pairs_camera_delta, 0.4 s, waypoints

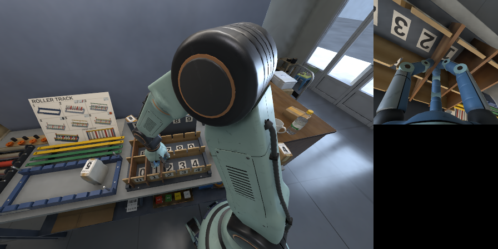R -136 185 631, 2 64 76, -99 14 -10, 1, tips 0 -12 146, 6 4 145, -5 4 146. Base. Head -30 47. Camera 1528, 0 -68 -74

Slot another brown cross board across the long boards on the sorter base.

position x=+0 y=-1 z=-1 grip=+10 thumb thumb_x=+0 thumb_y=-5 thumb_z=+0 index index_x=+5 index_y=+2 index_z=+0 middle middle_x=-5 middle_y=+2 middle_z=+0 | base forward=+0 left=+0 turn_left=+0.0 | head pan=+0.0 tilt=-0.1
